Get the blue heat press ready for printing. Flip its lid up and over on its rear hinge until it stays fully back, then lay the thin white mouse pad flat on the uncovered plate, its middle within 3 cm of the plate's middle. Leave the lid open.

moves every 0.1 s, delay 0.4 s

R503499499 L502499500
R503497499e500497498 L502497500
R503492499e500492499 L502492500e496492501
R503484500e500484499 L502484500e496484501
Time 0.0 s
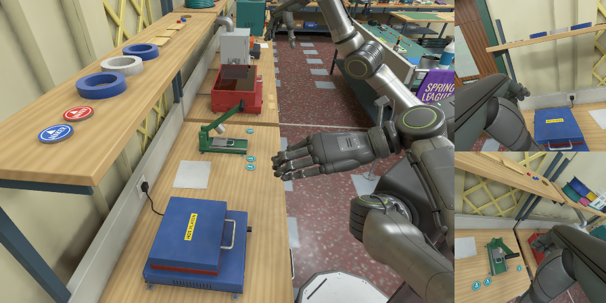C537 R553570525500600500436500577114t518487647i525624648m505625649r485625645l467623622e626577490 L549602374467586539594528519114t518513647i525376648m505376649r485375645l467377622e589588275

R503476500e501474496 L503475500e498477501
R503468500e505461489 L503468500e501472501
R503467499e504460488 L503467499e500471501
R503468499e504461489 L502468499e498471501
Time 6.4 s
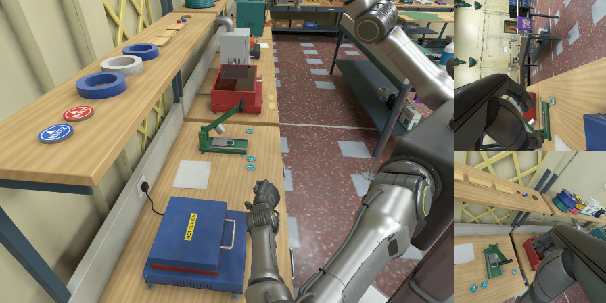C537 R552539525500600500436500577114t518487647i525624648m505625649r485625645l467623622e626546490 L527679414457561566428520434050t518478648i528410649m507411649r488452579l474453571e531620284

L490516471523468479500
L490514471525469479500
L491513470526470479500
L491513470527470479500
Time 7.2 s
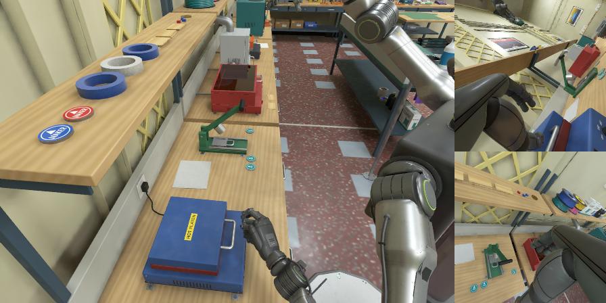C537 R553538525500600500436500577114t518487647i525624648m505625649r485625645l467623622e626546490 L520694393442554560509578438050t518478648i528410649m507411649r488452579l474453571e578662267

L500502495505496497500
hold
L501499500
hold
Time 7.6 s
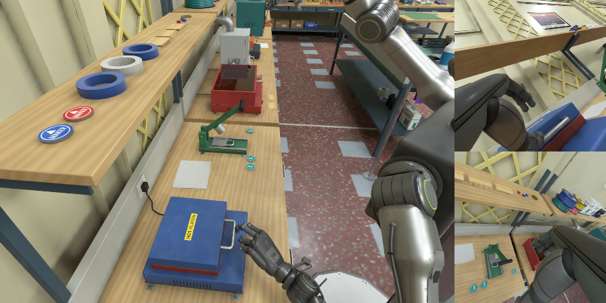C537 R553538525500600500436500577114t518487647i525624648m505625649r485625645l467623622e626546490 L517697385436549559537587467050t518478648i528410649m507411649r488452579l474453571e599675271

hold
hold
L502498500
L503497500
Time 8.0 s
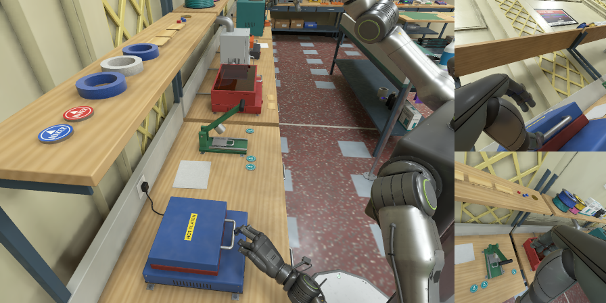C537 R552539525500600500436500577114t518487647i525624648m505625649r485625645l467623622e626546490 L517698384435549559539587470050t518478648i528410649m507411649r488452579l474453571e602677272

hold
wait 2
L497505504t500499500i500501500m500501500
L493512509t500495500i500505500m500504500
L488519514m500505500
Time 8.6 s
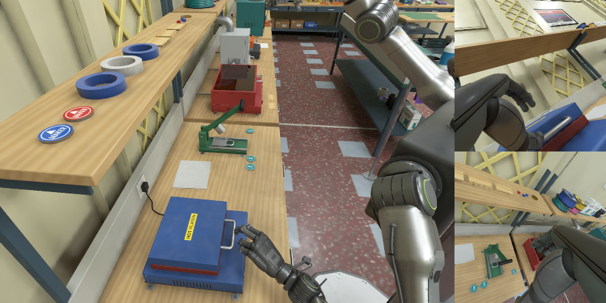C537 R552538525500600500436500577114t518487647i525624648m505625649r485625645l467623622e626546490 L517697384435549559538587470050t518478648i528410649m507411649r488452579l474453571e602677272

L486522517t500495500i500506500m500505500
L485522518t500495500i500506500m500505500
L486519516i500506500m500505500
L488515513t500495500i500506500m500505500
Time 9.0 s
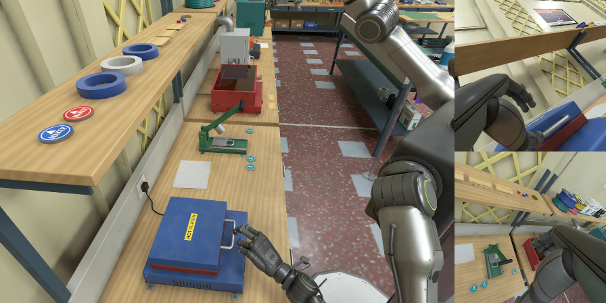C537 R553538525500600500436500577114t518487647i525624648m505625649r485625645l467623622e626546490 L515700386435549559538587470045t518476648i528413649m507413649r488452579l474453571e601679273

L491510510t500495500i500506500m500505500
L495505506t500495500i500506500m500505500
L498502503499499500500t499495500i500506500m500505500
Lt499495500i500506500m500505500
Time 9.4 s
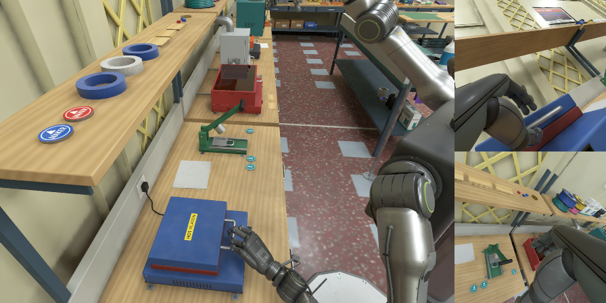C537 R552538525500600500436500577114t518487647i525624648m505625649r485625645l467623622e626546490 L510707392435548559538587470033t518471648i528420649m507419649r488452579l474453571e600688281

Lt500495500i500506500m500505500
L502499500500500500500t500495500i500504500m500505500
Lt500494500i500501499m500505500
Lt500494500m500505500
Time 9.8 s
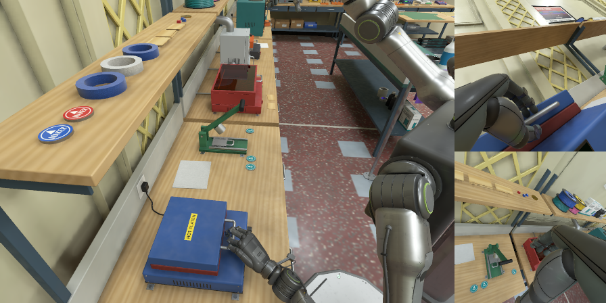C537 R552538525500600500436500577114t518487647i525624648m505625649r485625645l467623622e626546490 L507710394435549558538587470020t518465648i528427650m507425649r488452579l474453571e599692285

Lt500499500m500505500
Lm500505500
Lt500501499m500505500
Lt501486496i499506498m500504497r500500498l501500499
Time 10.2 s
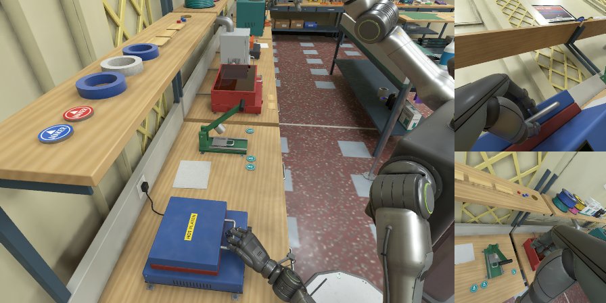C537 R553538525500600500436500577114t518487647i525624648m505625649r485625645l467623622e626546490 L507709394435549558539587470012t518460648i528429650m507431649r488452579l474453571e599692285

Lt502474491i498512496m499508495r500500496l501500497
L501495499t504466486i497517494m499511493
L501488500r500500496l501500497
L500479500500500501500m500508495r500500497l501499497
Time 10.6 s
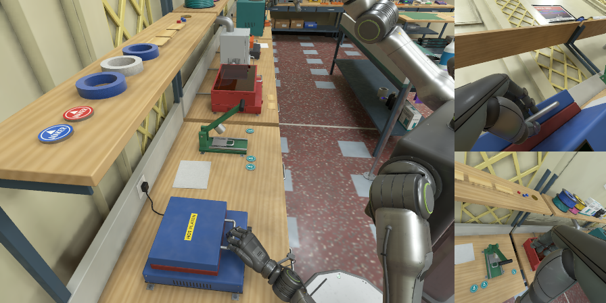C537 R552538525500600500436500577114t518487647i525624648m505625649r485625645l467623622e626546490 L507710394435549558539587470008t518459648i528428649m507438649r488452579l474453571e599692285

L499470500500500502500r500500497
L496461500500499503500t502467485m499506496r500500497l500499497
L494451500r500499497l500500497
L489445501500499503500
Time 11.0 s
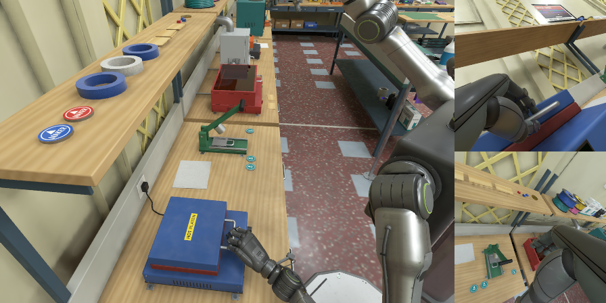C537 R552539525500600500436500577114t518487647i525624648m505625649r485625645l467623622e626546490 L507709394435549558539587470002t519457648i528431649m507442646r488452574l475453567e598692285

L484441502500499503500t501468486r500499497l500499497
L479440502500498504500
L475440503501498504500i497516493m500505497r499499497
L471442503501498504500
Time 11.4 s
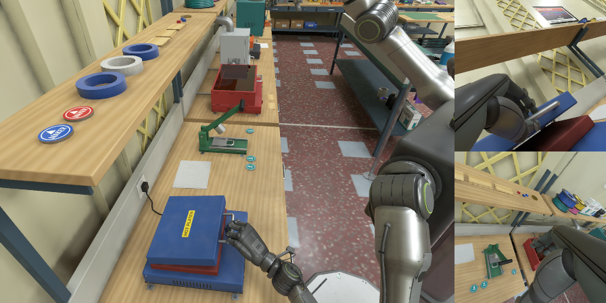C537 R552538525500600500436500577114t518487647i525624648m505625649r485625645l467623622e626546490 L506699394434548558538588470002t520456648i528430649m507442646r489452571l475452564e592686281

L467444503501498504500
L464447504500498504500t499470486i497517493m500503498r500498499l500499500
L461450504500498504500
L457453504500497504500
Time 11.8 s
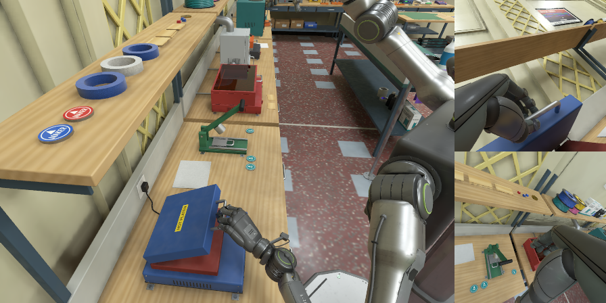C537 R552538525500600500436500577114t518487647i525624648m505625649r485625645l467623622e626546490 L497678394432546557536589471001t520455648i528430649m506442646r488451568l474451561e571671275

L454456504501496503500
L452459505500494501500t498472488
L450462505500492498500
L447466505500490496500t501471487i498515494m500506496
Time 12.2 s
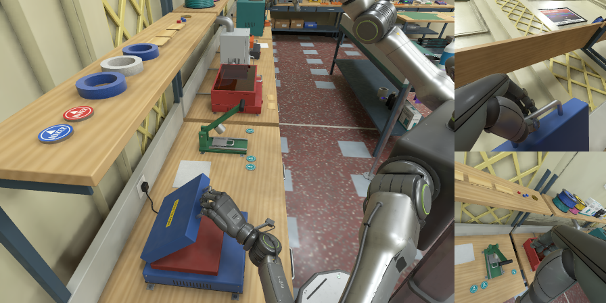C537 R552539525500600500436500577114t518487647i525624648m505625649r485625645l467623622e626546490 L483662396430544556534590471000t520453647i527430649m507443646r488449567l474450561e548646275

L445470505500489494500
L444475505499489494500
L443479505499489494500
L446483505499489494500
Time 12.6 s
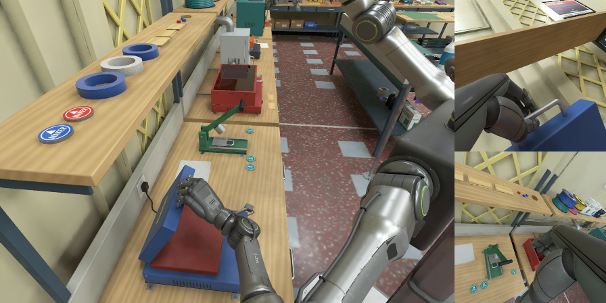C537 R552538525500600500436500577114t518487647i525624648m505625649r485625645l467623622e626546490 L465651398427545551536589474000t520453647i527431649m507443646r488449567l474450561e533625282

L451487505499490495500
L460490504499492495500
L468491503499493497500
L476492502499495498500
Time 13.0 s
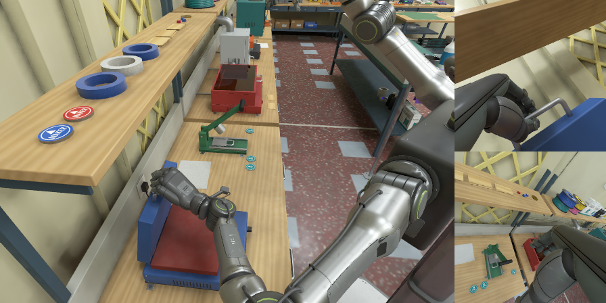C537 R552538525500600500436500577114t518487647i525624648m505625649r485625645l467623622e626546490 L445646399425551541547586478000t521453647i527433648m508443646r488449567l474450561e526624289

L480493501499496499500
L483493501499496499500
L484493500500496499500
L486494500500497499500
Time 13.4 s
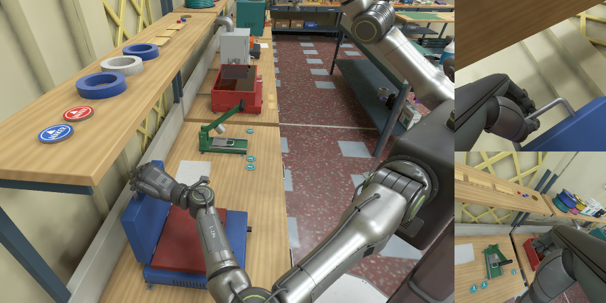C537 R551538525500600500436500577114t518487647i525624648m505625649r485625645l467623622e626546490 L430645401425557533554582482000t521454647i527435647m508443646r488449567l474450561e522636297

L488493500500498499500
L492492500
hold
hold
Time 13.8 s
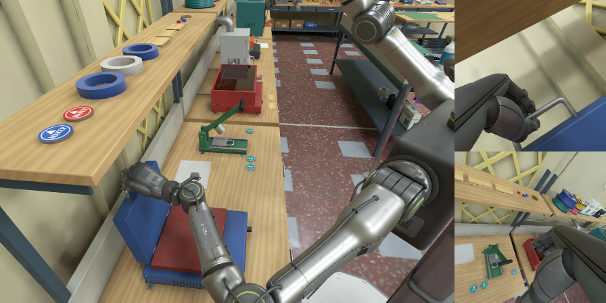C537 R552538525500600500436500577114t518487647i525624648m505625649r485625645l467623622e626546491 L423647401425559529557580484000t521454647i526436647m508443646r488449567l474450561e519643303

hold
L503490498
hold
L502495499t501477491i499507498m499504497
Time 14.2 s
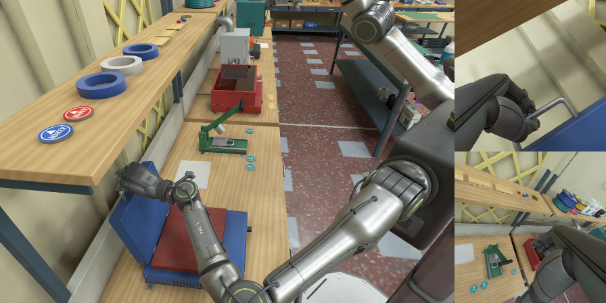C537 R552538525500600500436500577114t518487647i525624648m505625649r485625645l467623622e626546491 L419647401426560528559579484000t521454647i526436647m508443646r488449567l474450561e518646307

L502494498t500492498i500502499m500501499
Lt500501500i500499500m500499500
L503494498
L504495498t499498499i500499500m500499500
Lt499496498i500498500
L506497498500500500500t499497498i500496500m500498499
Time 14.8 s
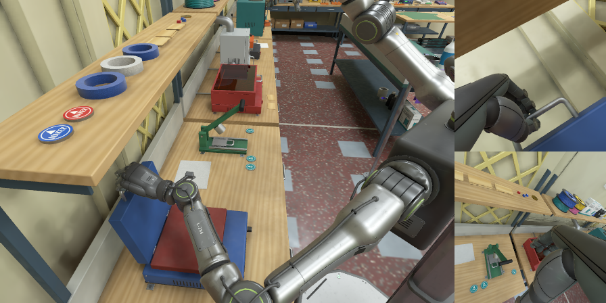C537 R552538525500600500436500577114t518487647i525624648m505625649r485625645l467623622e626546490 L419647401425560528558580484000t522456648i527436647m508442646r488449567l474450561e518646307

L509493497t498501498i500491501m500490500r500502503l500502502
L514488495t496506499i501487502m500485500r500504504l501503504
L521481493t496510499i501485502m500482501r500502507l501502506
L527477491t496513499i501485501m500482502r500501505
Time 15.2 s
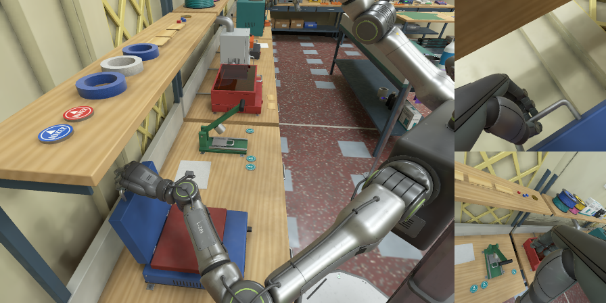C537 R552538525500600500436500577114t518487647i525624648m505625649r485625645l467623622e626546490 L419646401425560528558580484006t522461649i526434647m508440647r488449567l474450561e518645306

L531474490t499512500i501486500m500486502l500500503
R503500499 L530476493499500500500t500510501i501487500m499488501r500500502l500500502
L525488510496503498500t501509501i500488500m499489500r500500502l500500502
L518503531494507497500t501510500i500489500m500489500r500500502
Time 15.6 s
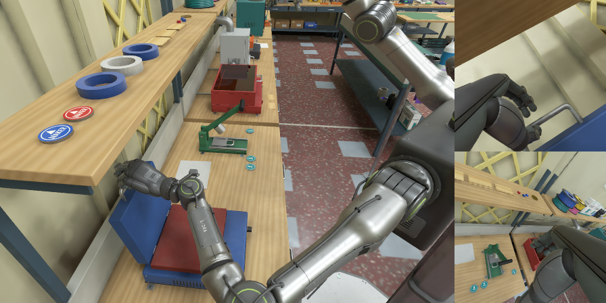C537 R552538525500600500436500577114t518487647i525624648m505625649r485625645l467623622e626546490 L424642399425559528557580484029t518469647i527419649m508423647r488452572l474453565e518640303

L513515551491511496500t501511500i500489500m500489500r500500502l501500502
L511521562489513497500t500512500i500489500m500489500r500500503
L512523568487514498500t500512500i500489500m500489500
L513524569487514499500t500511500i500489500m500489500l500501501
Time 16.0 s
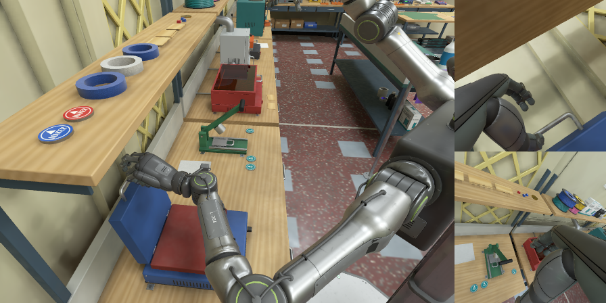C537 R553538525500600500436500577114t518487647i525624648m505625649r485625645l467623622e626546490 L433636400426561528558579482059t517482648i528403649m507407649r488452575l474453568e519625298

L513525569486514499500t500511500i500490500m500489500
L511526568485514500500t500511500i500490500m500489500l500500501
L508528568484514501500t500511499m500489500
L505530567483514502500t500508499i500496499m500491500
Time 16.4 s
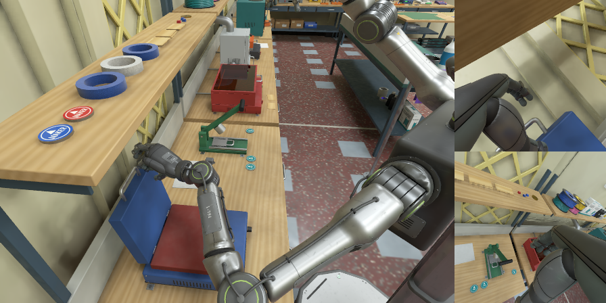C537 R552539525500600500436500577114t518487647i525624648m505625649r485625645l467623622e626546490 L435644420432568529557573464087t518496648i528389649m507393649r488452578l475453570e515647313

L501533567482515503500
L498535565481515504500
L495537564480514505500
L494537563480514506500
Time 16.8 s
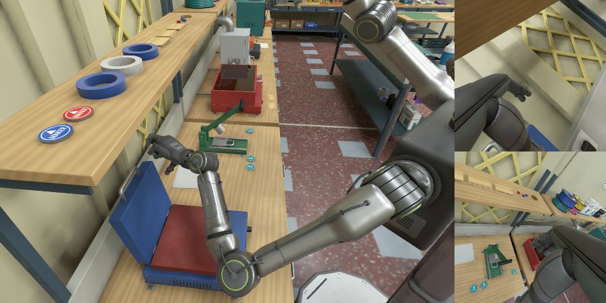C537 R553538525500600500436500577114t518487647i525624648m505625649r485625645l467623622e626546490 L438652440437572528552566445111t518508648i528377649m508381649r488452579l474453571e513666338

L493538563480514507500
L491539562480514508500
L490540561480514509500
L490539559480513509500
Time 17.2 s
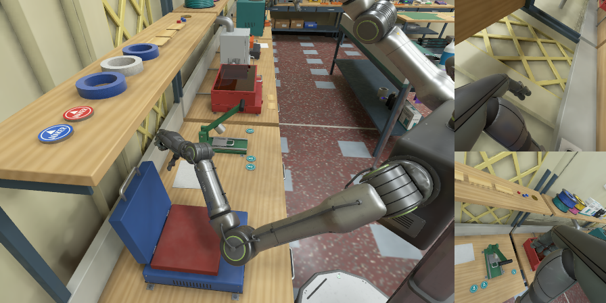C537 R552538525500600500436500577114t518487647i525624648m505625649r485625645l467623622e626546490 L436666465438576520537551422114t518513647i528376648m508375649r488452579l474453571e515675364

L490537554481512509500
L491534549483511509500
L491530542485509509500
L492526536488507508500
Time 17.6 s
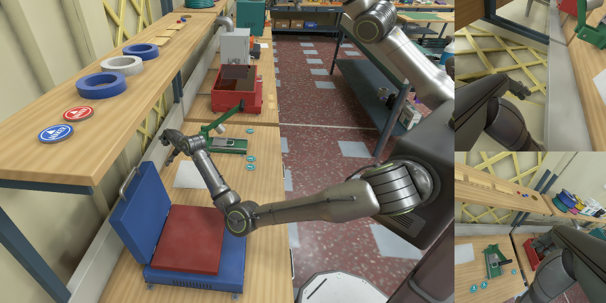C537 R552538525500600500436500577114t518487647i525624648m505625649r485625645l467623622e626546490 L432679486435575513519532407114t518513647i528376648m508375649r488452579l474453571e518674388

L494520526491505507500
L497515517493503505500
hold
L501503501498500502500
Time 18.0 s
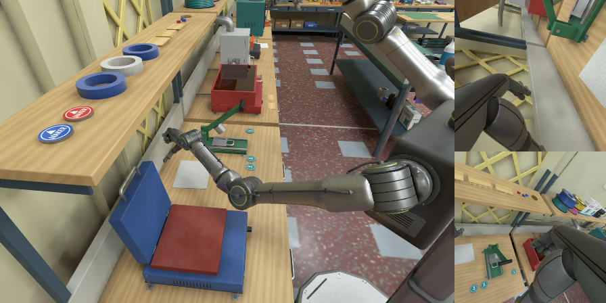C537 R552538525500600500436500577114t518487647i525624648m505625649r485625645l467623622e626546490 L427690503429570507505514401114t518513647i528376648m508375649r488452579l474453571e521666409

hold
hold
hold
hold
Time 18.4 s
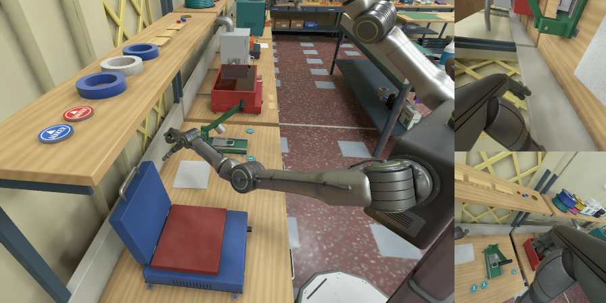C537 R552538525500600500436500577114t518487647i525624648m505625649r485625645l467623622e626546490 L425695509426567504501507400114t518513647i528376648m508375649r488452579l474453571e522657420

hold
hold
L504498497
hold
hold
